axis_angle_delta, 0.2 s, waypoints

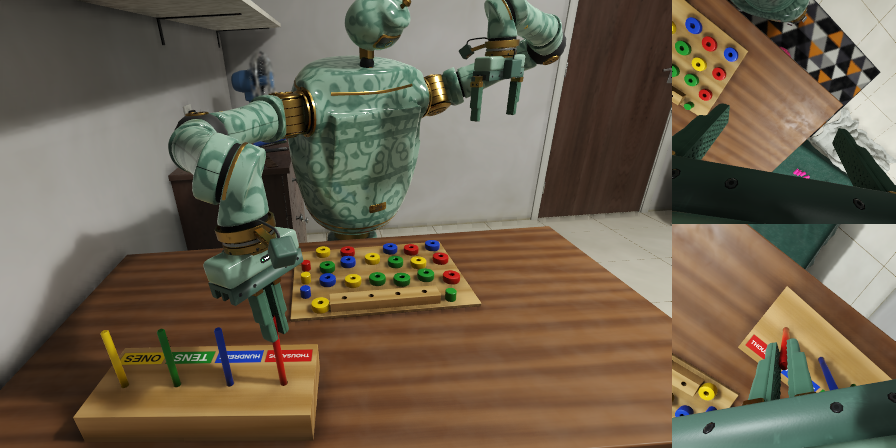R 607 -484 152, 12 8 -99, 38 -92 -2, 9. L 381 165 328, 0 0 -100, 0 100 0, 110. Camera 996 -588 477, -81 42 -42, 48 87 -5

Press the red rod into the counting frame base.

right position: 0.0 0.0 -0.6; rotation: 0.03 0.99 -0.14 0.1; gripper: 0.0
left position: 0.0 0.0 0.0; rotation: -0.11 -0.03 0.99 0.1
